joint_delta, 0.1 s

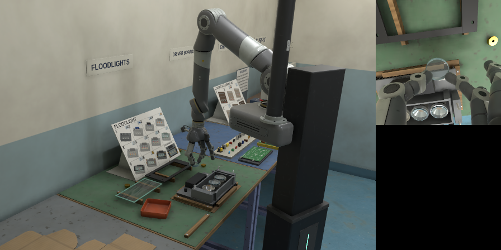R joints -14 54 -6 121 44 8 41, 470 60 109, 1 0 -100, 20 -98 0, 25, tips 0 -24 176, 30 96 176, 0 24 178, -30 95 176. Torso joints 990. Base. Camera -852 1114 830, 76 -57 -31, -59 -81 4

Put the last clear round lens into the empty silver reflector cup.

R483464530572585453578485t500511496i500500500m500480493r500500501 B500500500
